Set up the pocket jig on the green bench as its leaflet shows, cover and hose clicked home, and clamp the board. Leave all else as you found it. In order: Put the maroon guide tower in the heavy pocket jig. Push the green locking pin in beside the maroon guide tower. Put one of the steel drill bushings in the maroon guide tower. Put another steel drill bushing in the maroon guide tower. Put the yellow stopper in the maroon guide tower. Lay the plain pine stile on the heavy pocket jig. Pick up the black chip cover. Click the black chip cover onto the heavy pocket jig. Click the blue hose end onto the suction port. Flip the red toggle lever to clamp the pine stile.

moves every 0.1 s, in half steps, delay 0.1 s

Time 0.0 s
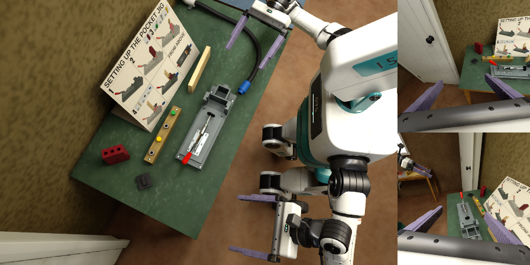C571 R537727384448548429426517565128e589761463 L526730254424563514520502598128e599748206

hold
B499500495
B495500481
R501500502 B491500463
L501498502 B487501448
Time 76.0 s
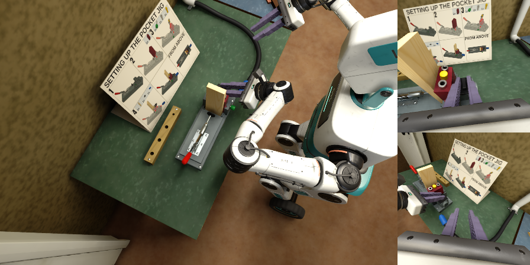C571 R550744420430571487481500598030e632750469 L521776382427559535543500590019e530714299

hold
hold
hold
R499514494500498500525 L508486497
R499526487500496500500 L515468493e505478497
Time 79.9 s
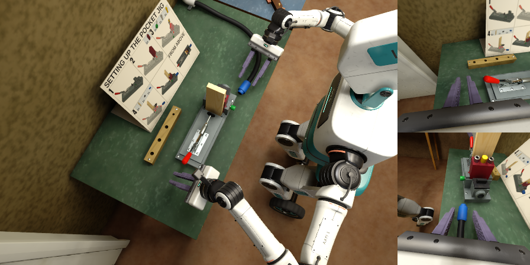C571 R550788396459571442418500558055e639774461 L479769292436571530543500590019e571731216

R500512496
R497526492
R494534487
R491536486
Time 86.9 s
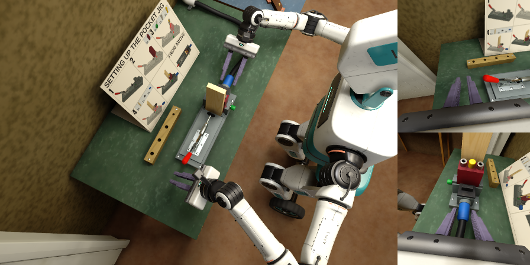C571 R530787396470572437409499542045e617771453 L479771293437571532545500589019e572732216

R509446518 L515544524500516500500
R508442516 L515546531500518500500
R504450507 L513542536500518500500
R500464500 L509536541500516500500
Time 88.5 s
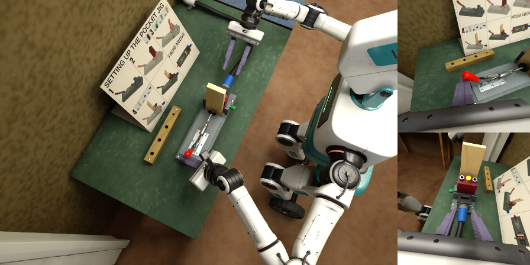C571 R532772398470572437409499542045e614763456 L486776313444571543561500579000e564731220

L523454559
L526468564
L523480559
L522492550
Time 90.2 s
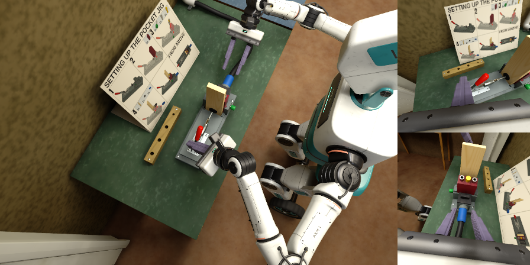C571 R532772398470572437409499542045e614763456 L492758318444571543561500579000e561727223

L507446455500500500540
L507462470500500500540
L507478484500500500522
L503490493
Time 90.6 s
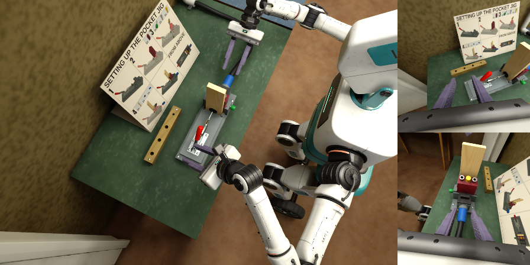C571 R532772398470572437409499542045e614763456 L494746308444570543561500579056e567728219

hold
hold
hold
hold
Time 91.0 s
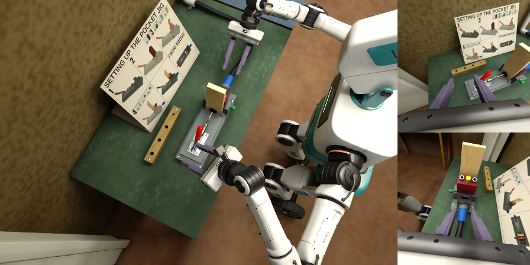C571 R532772398470572437409499542045e614763456 L494745307444570543561500579059e567728219

hold
hold
hold
hold
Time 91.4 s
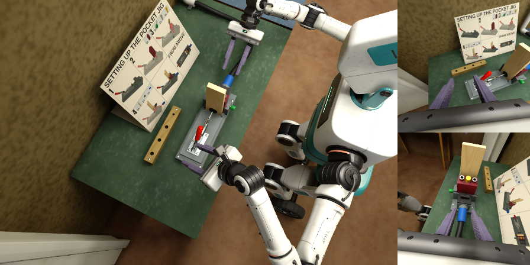C571 R532772398470572437409499542045e614763456 L494745307444570543561500579059e567728219

hold
hold
hold
hold
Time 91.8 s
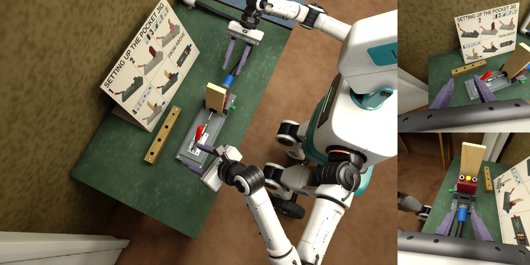C571 R532772398470572437409499542045e614763456 L494745307444570543561500579059e567728219

done
